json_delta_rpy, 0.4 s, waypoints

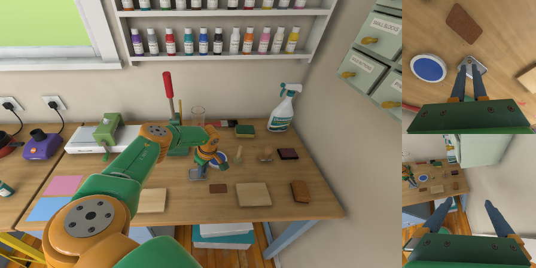R 325 -259 437, 71 31 -64, 42 -91 3, 80. L 409 326 31, -1 13 -99, -100 -2 1, 14. Camera 113 56 637, 52 49 -70, 68 -73 0

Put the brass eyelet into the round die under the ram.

{"right": {"position": {"x": -0.1, "y": -0.1, "z": 0.0}, "rotation": {"roll": 0.0, "pitch": -0.1, "yaw": 0.0}}, "left": {"position": {"x": -1.8, "y": -2.2, "z": -8.5}, "rotation": {"roll": 0.2, "pitch": -0.2, "yaw": 0.0}, "grip": 0.00}}
